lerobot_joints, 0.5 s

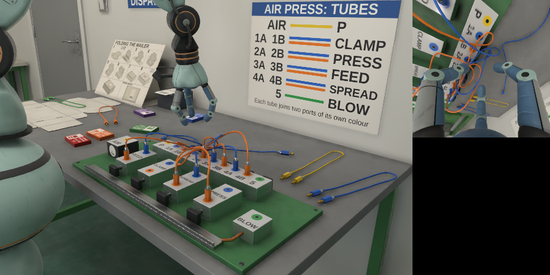R joints 32 21 119 13 28 -32, 379 -234 131, 13 -3 -99, 97 -20 13, 52, tips 0 -34 146, 29 17 146, -29 17 146. Torso joints 292. Base. Camera -382 -778 406, 78 52 -34, 55 -83 0
{"j1.pos": 32.3, "j2.pos": 21.3, "j3.pos": 118.6, "j4.pos": 13.3, "j5.pos": 27.8, "j6.pos": -31.6, "grip.pos": 36, "thumb_x.pos": 0.0, "thumb_y.pos": -33.6, "thumb_z.pos": 146.4, "index_x.pos": 29.3, "index_y.pos": 17.1, "index_z.pos": 146.4, "middle_x.pos": -29.1, "middle_y.pos": 17.0, "middle_z.pos": 146.4, "t1.pos": 292.3, "forward.pos": 0.0, "left.pos": 0.0, "turn_left.pos": 0.0}

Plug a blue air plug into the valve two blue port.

{"j1.pos": 32.0, "j2.pos": 26.5, "j3.pos": 119.6, "j4.pos": 16.6, "j5.pos": 21.7, "j6.pos": -34.9, "grip.pos": 36, "thumb_x.pos": 0.0, "thumb_y.pos": -33.4, "thumb_z.pos": 146.3, "index_x.pos": 29.4, "index_y.pos": 17.2, "index_z.pos": 146.4, "middle_x.pos": -29.2, "middle_y.pos": 17.0, "middle_z.pos": 146.4, "t1.pos": 292.3, "forward.pos": -0.1, "left.pos": -0.1, "turn_left.pos": 0.0}
